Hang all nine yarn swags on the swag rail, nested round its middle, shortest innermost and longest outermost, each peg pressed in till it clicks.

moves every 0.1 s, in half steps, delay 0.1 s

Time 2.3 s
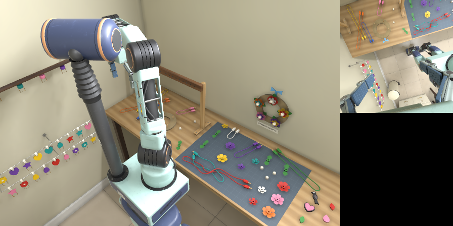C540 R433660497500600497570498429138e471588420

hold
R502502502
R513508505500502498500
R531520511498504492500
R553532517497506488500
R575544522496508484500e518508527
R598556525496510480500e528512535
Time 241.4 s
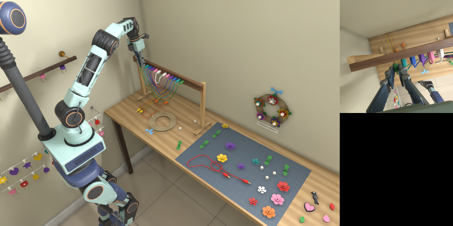C540 R439695601509599509572500431014e418614509

R519500518e511516512
R521500520
R524500523
R521500520
hold
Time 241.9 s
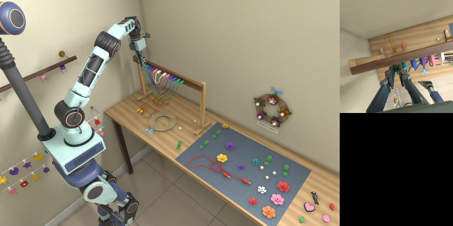C540 R441695603508599508572500431014e419617512

hold
hold
hold
hold
hold
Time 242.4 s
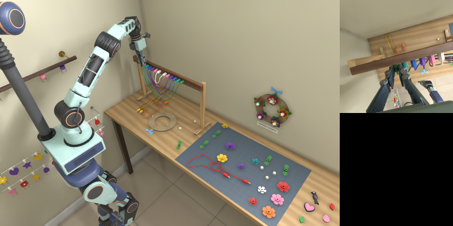C540 R441695603508599508572500431014e419617512

hold
hold
hold
hold
R508500506
R500500498505500497510
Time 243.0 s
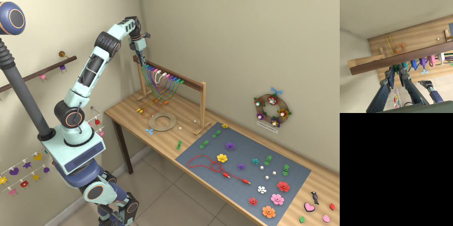C540 R441695603508599508572500431014e419617511

R497498497503500497503
R495496497
R495484495
R491470488502500500504
R470462468500492500500
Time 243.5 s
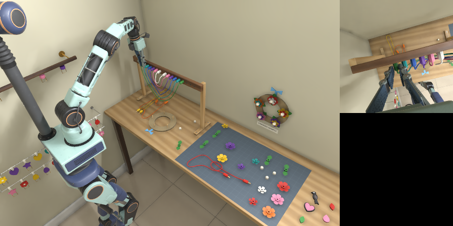C540 R440693602509599510572500431017e417613508

R449470448500482500500
R446502447498460500500
R455536455496436501500e514488456
R471558472497426503500
R484562483497424503500
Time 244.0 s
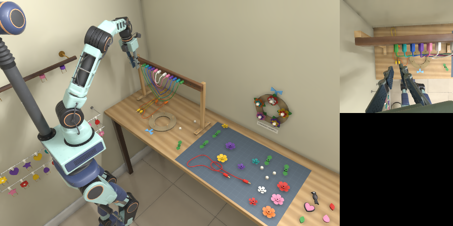C540 R428693590505599512592499461021e418606496

R487562487496422501500
R485564487496424499500
R487564487496424499500e546540504
R487562487496422499500e546546506
R489562486498424499500e541544507
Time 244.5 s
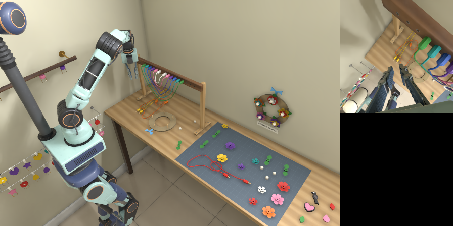C540 R424711586497600509595500532021e429616496

R487564487498424499500
R485560489498426499500
R487562487497424497500
R487562487499424496500
R487562487499424496500e527546512
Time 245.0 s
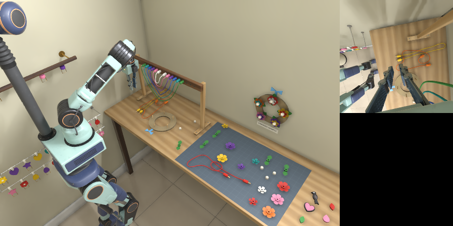C540 R421727583495600503551500586021e437627500

R487564487499422496500e526548513
R487562487499424496500e521544511
R487562487501424496500
R489562488501424496500
R492564492501426496500
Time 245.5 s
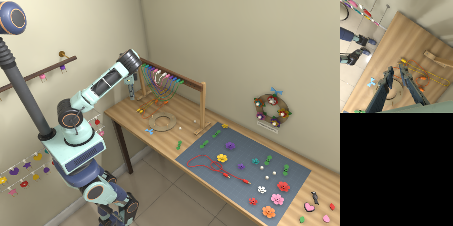C540 R417745579497600500480500598021e443639503

R490566494501426498500e515548513
R494568499501428498500e515552513
R502566508501436498500e510550516
R513556522501458498500e503546522
R520546532502478500500
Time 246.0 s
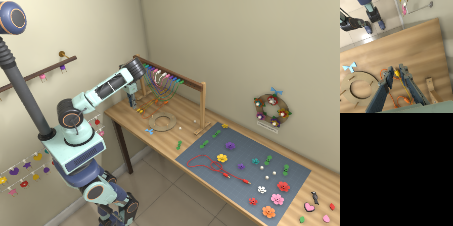C540 R416763580500600499425500567021e445653508

R522532534502490500500
R519522526
R509512514
R503504505
hold
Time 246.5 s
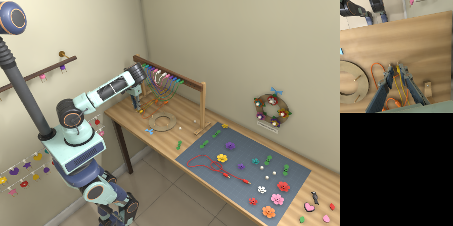C540 R420769586500600500421500561021e444658512

hold
hold
R505508519500512500500
R509516537500522500500
R506520527500516500500
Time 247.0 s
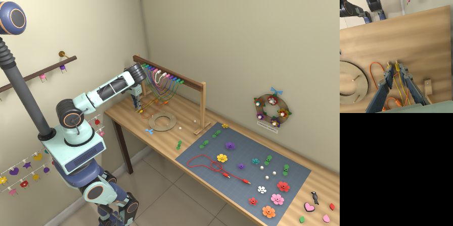C540 R421771590500600500426500568021e443660515

R502518510
R500518500
R498520500
R500522500
R500520500500500500479e502520501
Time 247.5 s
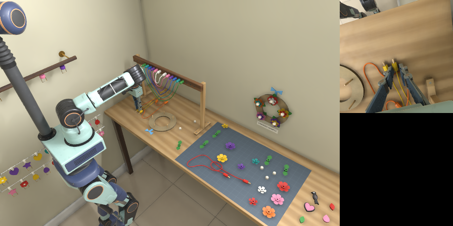C540 R421776591500600500428500569021e442663517

R502512500e503512497
R502506500
hold
hold
R499494496503518497500
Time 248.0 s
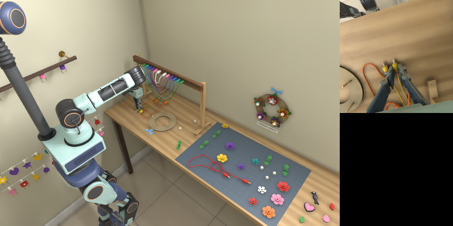C540 R422777591500600500428500569014e442665517

R496480493506540492500
R493462489507556488500e491446496
R491448488507566486500e484438500
R489438486507568486500e478432501
R485426487507568488500
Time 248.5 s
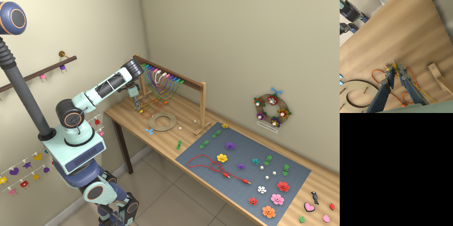C540 R420767588512599504471499596014e439650516

R482412486507568488500
R479400482509572486500
R477398483507570486500e454422496
R477398483507568488500e455432494
R478394485507570488500e451434493
